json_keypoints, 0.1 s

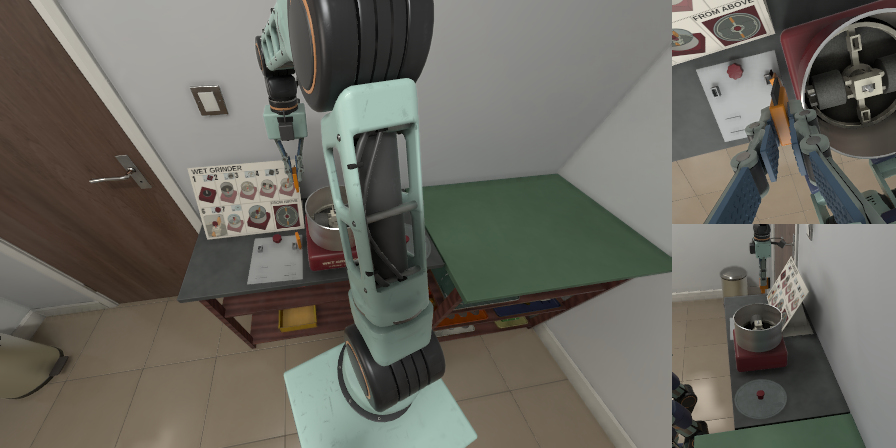R 536 -13 323, -1 1 -100, -28 -96 0, 11. Base. Camera -9 102 712, 61 -27 -75, -41 -91 0
{"arm": {"points": [536.3, -13.7, 442.9, 540.0, 1.6, 323.0, 531.2, -27.7, 322.9]}, "base": [0.0, 0.0, 0.000]}

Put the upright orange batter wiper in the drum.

{"arm": {"points": [528.0, -63.7, 443.9, 529.6, -54.3, 323.9, 524.0, -73.6, 324.0]}, "base": [0.0, -0.1, 0.000]}
